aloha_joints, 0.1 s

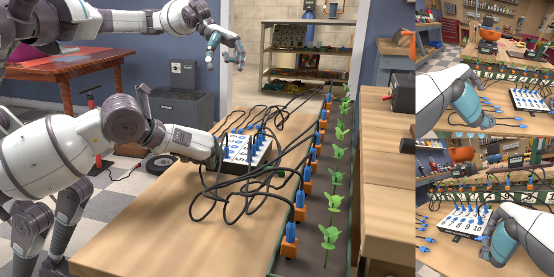R joints 68 40 -29 109 60 -61 46, 775 -110 29, -4 65 -76, 100 9 2, 0, tips 24 41 133, 27 68 135, 9 55 79. L joints 93 82 -52 126 69 -48 80, 692 286 192, 18 -62 -76, -96 -28 0, 50, tips 21 -9 153, 21 -106 154, 8 -54 93. Torso joints 283. Base. Camera 1084 -857 409, -35 86 -37, 93 37 0
[1.623, 1.427, -0.910, 2.208, 1.206, -0.831, 1.404, 0.42, 0.021, -0.009, 0.153, 0.021, -0.106, 0.154, 0.008, -0.054, 0.093, 1.187, 0.704, -0.507, 1.898, 1.054, -1.056, 0.799, 0.00, 0.024, 0.041, 0.133, 0.027, 0.068, 0.135, 0.009, 0.055, 0.079, 0.283, 0.000, 0.000, 0.000]

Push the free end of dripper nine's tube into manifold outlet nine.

[1.623, 1.427, -0.910, 2.208, 1.205, -0.831, 1.405, 0.42, 0.022, -0.010, 0.153, 0.021, -0.106, 0.154, 0.008, -0.054, 0.093, 1.198, 0.715, -0.511, 1.905, 1.046, -1.063, 0.783, 0.00, 0.025, 0.054, 0.127, 0.029, 0.057, 0.129, 0.009, 0.056, 0.078, 0.283, 0.000, 0.000, 0.000]
